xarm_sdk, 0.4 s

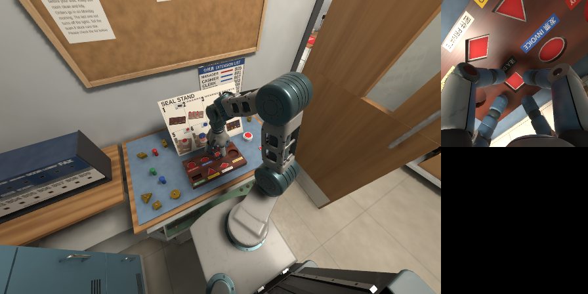R 432 -62 61, 0 0 -100, 100 2 0, 42, tips 0 -32 157, 30 0 157, 0 29 156, -29 0 157. Base. Head -26 52. Camera 8 130 693, 55 -27 -79, -44 -90 0
arm.set_servo_cartesian([431.7, -61.9, 60.7, 179.9, -0.1, 90.9])
arm.set_gripper_position(223)
arm.move_thumb(0.0, -31.7, 156.9)
arm.move_index(29.7, 0.0, 156.7)
arm.move_middle(0.0, 29.3, 156.5)
arm.move_ring(-29.2, 0.0, 156.7)
base.move(0.0, 0.0, 0.0)
head.move(-26.0, 52.2)

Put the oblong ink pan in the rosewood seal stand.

arm.set_servo_cartesian([415.8, -126.1, 73.1, 179.9, -0.1, 89.1])
arm.set_gripper_position(280)
arm.move_thumb(0.0, -35.0, 156.8)
arm.move_index(37.3, 0.0, 157.3)
arm.move_middle(0.0, 36.2, 157.8)
arm.move_ring(-36.2, 0.0, 157.2)
